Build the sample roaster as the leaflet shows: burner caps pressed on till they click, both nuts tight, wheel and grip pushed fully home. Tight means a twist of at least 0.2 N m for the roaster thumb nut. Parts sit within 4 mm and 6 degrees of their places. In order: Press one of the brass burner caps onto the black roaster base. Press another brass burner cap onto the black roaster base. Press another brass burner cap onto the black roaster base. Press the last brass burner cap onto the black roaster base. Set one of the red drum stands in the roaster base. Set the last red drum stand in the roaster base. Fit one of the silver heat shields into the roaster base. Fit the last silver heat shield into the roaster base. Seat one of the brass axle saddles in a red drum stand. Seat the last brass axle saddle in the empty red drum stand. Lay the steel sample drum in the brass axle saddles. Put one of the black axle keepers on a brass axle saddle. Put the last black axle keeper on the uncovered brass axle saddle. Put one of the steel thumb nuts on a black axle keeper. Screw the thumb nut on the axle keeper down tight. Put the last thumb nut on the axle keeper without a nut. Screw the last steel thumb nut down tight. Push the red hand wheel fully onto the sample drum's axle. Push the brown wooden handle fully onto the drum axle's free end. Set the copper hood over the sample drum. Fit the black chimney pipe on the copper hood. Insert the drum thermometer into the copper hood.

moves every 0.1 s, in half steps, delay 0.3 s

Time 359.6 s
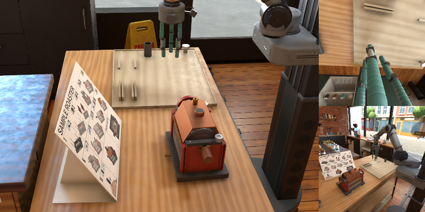C533 R515666615500600500421500561046e564565608

R474516600501520502500
R473518599502520499500
R473518599502520499500e467532562
R474518600501520502500e472536564
R476518600501522502503
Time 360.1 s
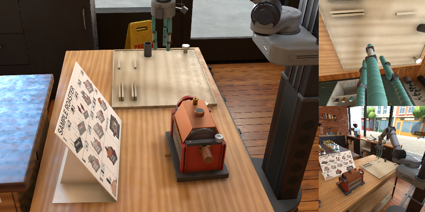C533 R508671643501600500434501575049e554571626

R474518600501522502500
R472518601501520502503
R474520600501520502500
R473520599501520502500
R475522598501520502500
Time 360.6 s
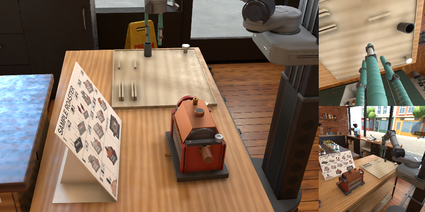C533 R500676671501600500450501587053e546582645

R475524598501518502500
R478524585502516504500
R481522568502514504500
R486520542501510502500
R490520522
